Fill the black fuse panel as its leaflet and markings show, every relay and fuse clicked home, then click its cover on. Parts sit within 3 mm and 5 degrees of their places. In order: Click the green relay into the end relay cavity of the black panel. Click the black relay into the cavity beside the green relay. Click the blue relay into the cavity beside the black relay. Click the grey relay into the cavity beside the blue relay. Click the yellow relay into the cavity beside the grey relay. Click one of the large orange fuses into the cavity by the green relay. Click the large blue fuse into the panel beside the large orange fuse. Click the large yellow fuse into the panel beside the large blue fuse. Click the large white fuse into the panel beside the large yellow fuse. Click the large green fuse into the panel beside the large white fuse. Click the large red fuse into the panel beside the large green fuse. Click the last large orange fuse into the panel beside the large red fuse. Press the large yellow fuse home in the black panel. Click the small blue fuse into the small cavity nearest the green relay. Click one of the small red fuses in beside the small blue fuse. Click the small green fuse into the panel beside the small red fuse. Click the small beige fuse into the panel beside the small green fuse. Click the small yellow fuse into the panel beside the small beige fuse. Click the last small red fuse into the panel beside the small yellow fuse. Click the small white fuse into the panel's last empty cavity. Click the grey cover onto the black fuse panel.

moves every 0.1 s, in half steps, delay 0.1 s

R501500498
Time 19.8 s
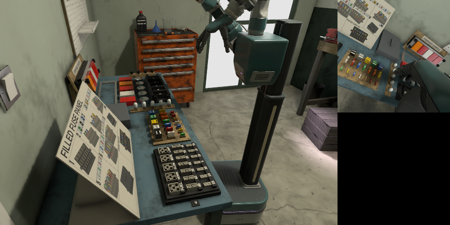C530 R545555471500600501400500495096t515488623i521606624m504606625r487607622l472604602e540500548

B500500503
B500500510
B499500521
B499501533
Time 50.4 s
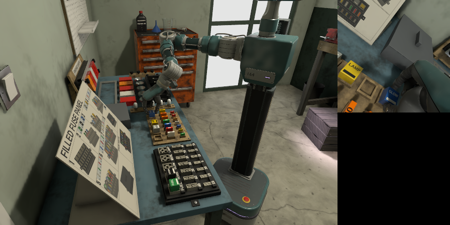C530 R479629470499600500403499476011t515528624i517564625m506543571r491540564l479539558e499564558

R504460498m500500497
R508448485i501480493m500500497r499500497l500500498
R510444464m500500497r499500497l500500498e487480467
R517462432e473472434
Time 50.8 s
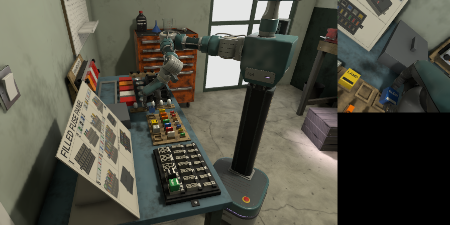C530 R479620468499600500403499477010t515529624i515565625m506543568r490540560l479539555e499563558

R523484411m500500497r500501497l500501498e468470403
R525496399e470478394
R525496399e479480391
R526498401m500501498r500501499l500501499
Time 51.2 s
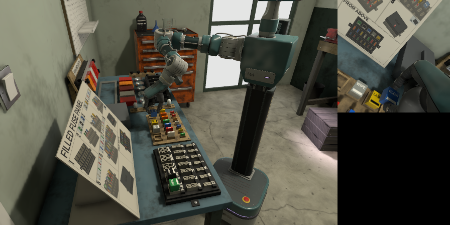C530 R483617449499600500403499476010t515529624i515565625m506543565r490541558l479540552e493557539

R526498401
R526498401
R525498402m500501499r500501499l500501499
R525498402
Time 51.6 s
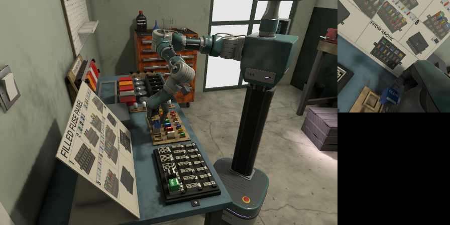C530 R488617427499600500403499476011t515529624i515565625m506544563r490541557l478541552e491555515

R526498401e521498401
R526498401e528494402
R526498401
R525498402
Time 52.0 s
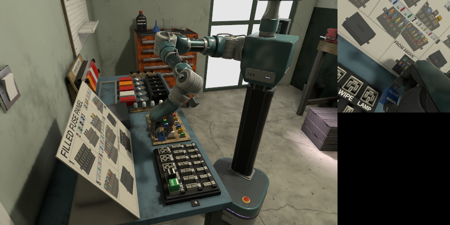C530 R493618406499600501403500476011t515529624i515565625m506545562r490542556l478542551e495554494

R525500405
R521504415
R520508429
R513514452
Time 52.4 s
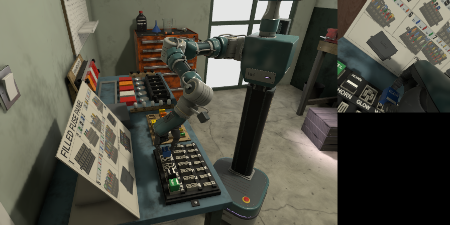C530 R498619386500600501403500476011t515529624i515565625m506545562r490542556l478542551e504556475

R508520475
R504514490
R503504497
hold
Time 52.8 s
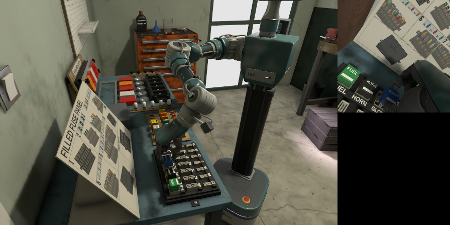C530 R499622381500600501403500476011t515529624i515565625m506545562r490542556l478542551e509559468

hold
hold
R503502503
R504506501498500499500e501498498
R504510501
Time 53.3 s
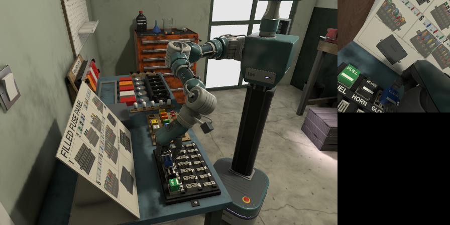C530 R499623381500600500403500476011t515529624i515565625m506545562r490542556l478542551e509559468

R503510500
R502514501
R503518503
R505526504
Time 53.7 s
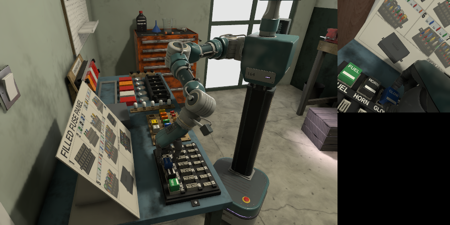C530 R499625381500600499403500476011t515529624i515565625m506545562r490542556l478542551e509560468

R505536504
R505534504
R503526503
R503506503
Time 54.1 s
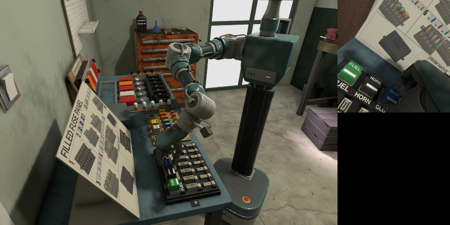C530 R499627381500600499403499477011t515529624i515565625m506545562r490542556l478542551e509561468

R503492500
R503490500
hold
hold
